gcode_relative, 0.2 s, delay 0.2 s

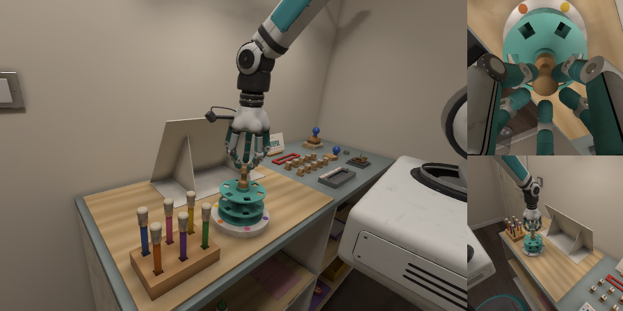R 470 45 194, 0 0 -100, 1 -100 0, 32, tips 0 -25 146, 23 -7 146, 14 19 146, -14 19 146, -23 -8 146. Base. Camera 111 480 420, 64 -69 -35, -71 -70 8

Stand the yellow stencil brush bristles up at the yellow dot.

G91 G1 X1.4 Y30.2 Z3.8 A0.2 B0.0 C5.5 S27.8
M100 (thumb) 0.0 -0.9 1.1
M100 (index) 2.3 -0.3 1.9
M100 (middle) 1.4 1.9 1.4
M100 (ring) -1.0 0.8 0.9
M100 (little) -2.2 -1.4 1.0
